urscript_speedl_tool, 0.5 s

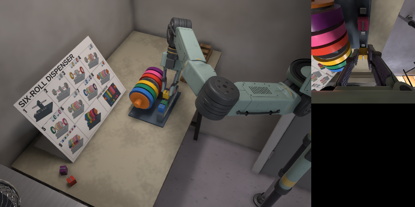R 43 735 738, -17 91 -37, 91 0 -41, 23. Base. Camera 864, -1 74 67, 100 1 0

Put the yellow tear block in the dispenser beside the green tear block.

speedl(in_tool([0.019, -0.001, 0.039, 0.00, 0.00, 0.00]), a=5)
rq_move(254)
set_base([0.000, 0.000, 0.000])
